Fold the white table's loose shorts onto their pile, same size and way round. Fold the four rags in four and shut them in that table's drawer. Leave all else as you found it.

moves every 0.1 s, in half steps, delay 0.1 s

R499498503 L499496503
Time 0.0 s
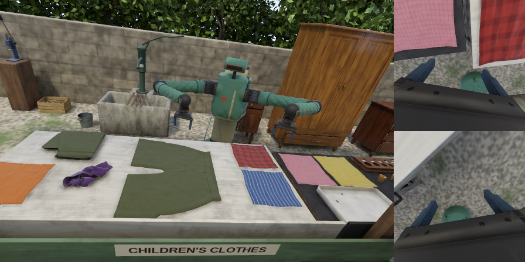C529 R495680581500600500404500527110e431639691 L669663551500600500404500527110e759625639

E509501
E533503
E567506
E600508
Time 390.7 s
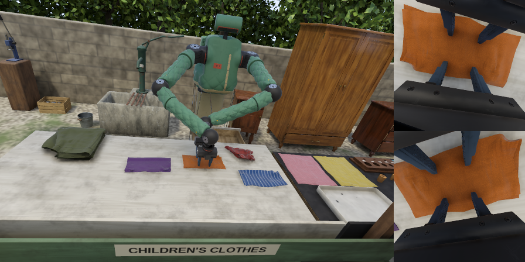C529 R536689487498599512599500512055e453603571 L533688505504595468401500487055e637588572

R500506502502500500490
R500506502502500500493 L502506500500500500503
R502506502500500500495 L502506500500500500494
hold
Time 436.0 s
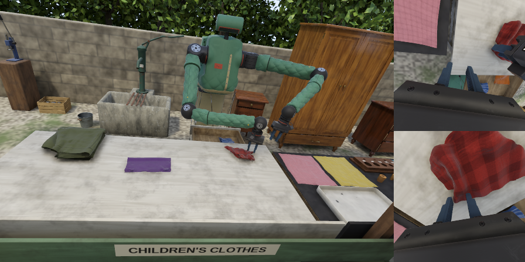C529 R618687535499600500407499538031e502645584 L656666548481598491402480500034e741562642

R498520502
R498508502
hold
hold
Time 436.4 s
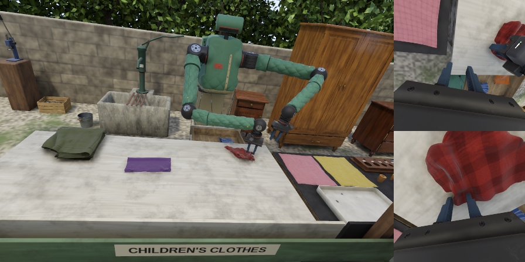C529 R618689535499600500407499538031e503645585 L656666548481598491402480500034e741562642

R498504502500500500492
hold
hold
R498504502500500498500
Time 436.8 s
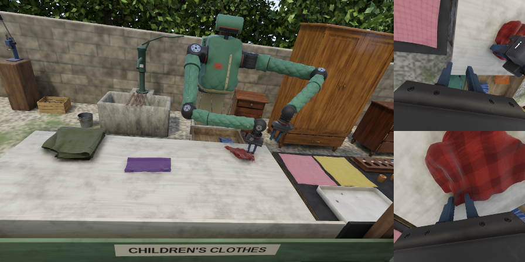C529 R618689534499600500407499538024e503645585 L656666548481598491402480500034e741562642

R498504502500500498494
hold
R498504502500500498494
R496502502
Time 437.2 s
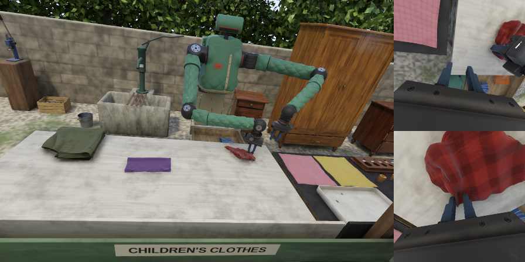C529 R618689534499600500408499538014e503645585 L656666548481598491402480500034e741562642

R496502502500500500493
R496502502500500500493
hold
hold
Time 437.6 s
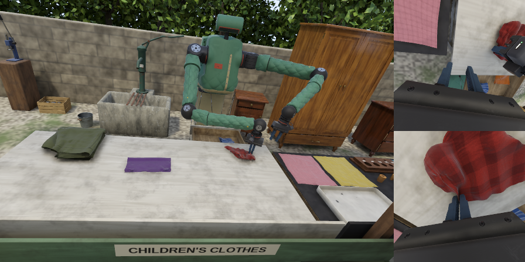C529 R618689534499600500408499538005e502645585 L656666548481598491402480500034e741562642

hold
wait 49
R496486502500494500500
R494468500500490500500
R494454496500488500495
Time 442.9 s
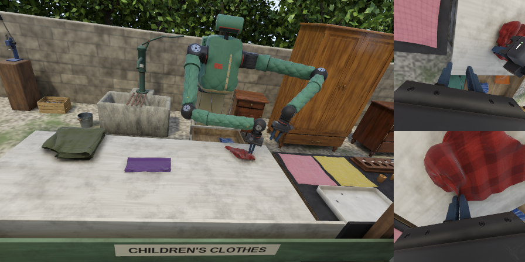C529 R618687534499600500406499535004e502644584 L656666548481598491402480500034e741562642

R492450494500484500500
R490450494500476496500
R488456492500470494500e488470478
R484464492500468494500
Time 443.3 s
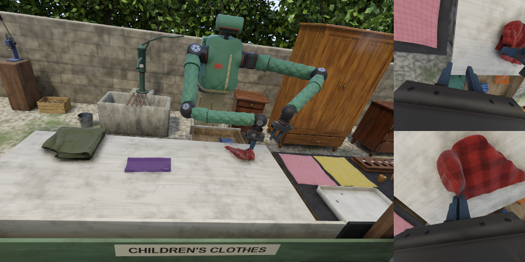C529 R616678533501600500402501522003e499639580 L656666548481598491402480500034e741562642

R482466490498466494500
R478470490498466494500
R474472490500468494500
R472476488500468492500
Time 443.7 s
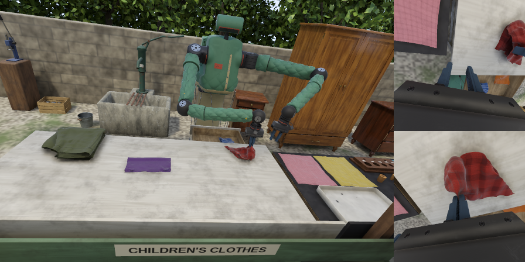C529 R613672531505600499400505500003e494636578 L656666548481598491402480500034e741562642

R470484486500468494500
R474488490498474494500
R480492494498482496500
R488496498500490498500
